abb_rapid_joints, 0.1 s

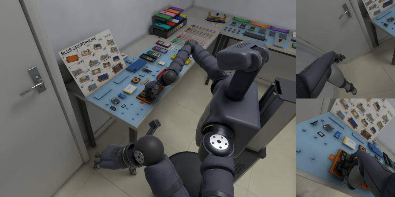R joints 96 47 -102 133 53 -88 104, 452 -154 20, -1 3 -100, 97 -25 -2, 2, tips 18 33 107, 19 57 109, 6 43 66, -10 41 59, -21 41 54. L joints 86 100 -48 127 96 -87 29, 365 405 219, 0 0 -100, -100 0 0, 96, tips 15 12 123, 21 -106 124, 4 -106 125, -13 -107 122, -28 -104 102. Torso joints 542. Base. Camera 203 635 800, 23 -68 -69, -93 -37 7
T_ROB_R: MoveAbsJ [96.2,47.1,-102.1,133.3,52.6,-87.9,104.3], vmax, fine, tool0;
T_ROB_R: g_MoveTo 1.8;
T_ROB_R: Set_thumb [17.6,33.2,107.0];
T_ROB_R: Set_index [18.7,56.6,108.6];
T_ROB_R: Set_middle [6.1,43.4,65.6];
T_ROB_R: Set_ring [-9.6,41.1,58.7];
T_ROB_R: Set_little [-21.5,40.5,53.5];
T_ROB_L: MoveAbsJ [85.7,100.3,-48.1,126.8,96.1,-86.8,29.0], vmax, fine, tool0;
T_ROB_L: g_MoveTo 96.0;
T_ROB_L: Set_thumb [15.1,12.0,123.1];
T_ROB_L: Set_index [21.1,-105.7,124.2];
T_ROB_L: Set_middle [4.0,-106.2,125.3];
T_ROB_L: Set_ring [-12.5,-106.9,121.5];
T_ROB_L: Set_little [-28.1,-104.4,102.2];
Set_torso [542.1];
Set_base [0.0,0.0,0.0];

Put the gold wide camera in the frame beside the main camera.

T_ROB_R: MoveAbsJ [96.4,47.1,-101.9,133.3,52.9,-88.0,104.2], vmax, fine, tool0;
T_ROB_R: g_MoveTo 3.2;
T_ROB_R: Set_thumb [17.6,31.2,107.0];
T_ROB_R: Set_index [18.8,57.6,108.6];
T_ROB_R: Set_middle [6.1,43.5,65.5];
T_ROB_R: Set_ring [-9.6,41.2,58.6];
T_ROB_R: Set_little [-21.2,40.5,53.4];
